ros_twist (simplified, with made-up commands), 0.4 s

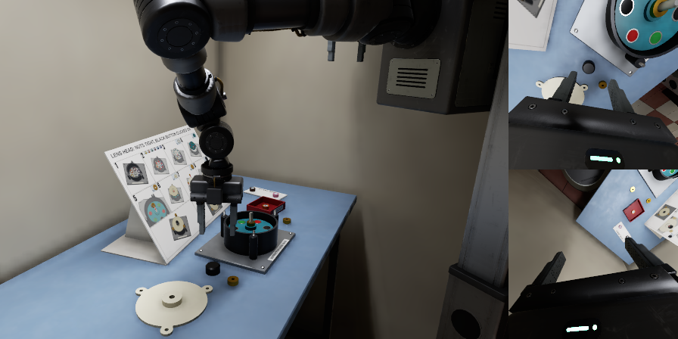R 456 -20 488, 0 0 -100, 0 100 0, 110. L 242 512 106, 0 0 -100, -53 -85 0, 58. Base. Camera -454 808 479, 84 -47 -29, -48 -88 2

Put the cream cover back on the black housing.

right_twist: {linear: {x: 0.000, y: 0.000, z: 0.000}, angular: {x: 0.00, y: 0.00, z: 0.00}}
right_gripper: {position: 0.110}
left_twist: {linear: {x: -0.130, y: 0.237, z: -0.030}, angular: {x: 0.00, y: 0.00, z: 0.00}}
left_gripper: {position: 0.058}
cmd_vel: {linear: {x: 0.000, y: 0.000}, angular: {z: 0.000}}
